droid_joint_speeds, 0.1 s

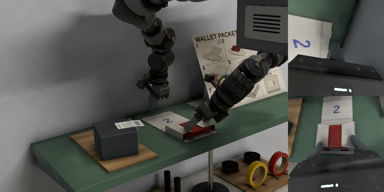R joints 46 3 -108 103 -5 -93 105, 389 69 41, 68 12 -72, 19 -98 1, 91. L joints 80 3 -123 66 -46 -17 65, 636 84 36, 38 -1 -93, 93 -2 38, 0. Torso joints 812. Camera -484 818 505, 81 -51 -30, -55 -84 -5

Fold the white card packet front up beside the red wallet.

[0.00, 0.00, 0.00, 0.00, 0.00, 0.00, 0.00, 0.17, -0.12, -0.05, -0.01, -0.13, 0.05, -0.05, -0.01, 1.00, 0.000]
